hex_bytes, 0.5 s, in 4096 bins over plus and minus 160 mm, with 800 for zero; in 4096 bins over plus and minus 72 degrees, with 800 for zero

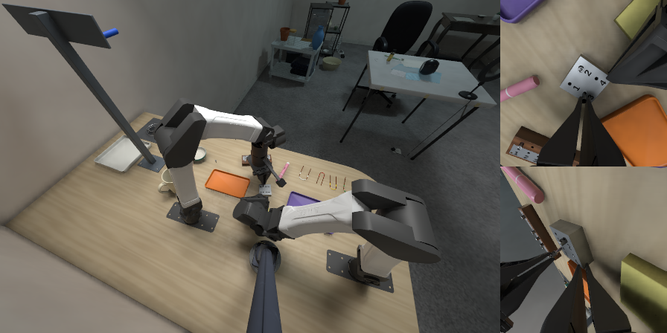R 42 613 300, -22 55 80, -10 81 -58, 7. L 55 589 348, 3 100 -2, -92 2 -40, 6. Camera 636, 0 81 59, 100 0 0

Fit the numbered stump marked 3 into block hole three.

800800800800800800E8F8028068137EB80680EF4E
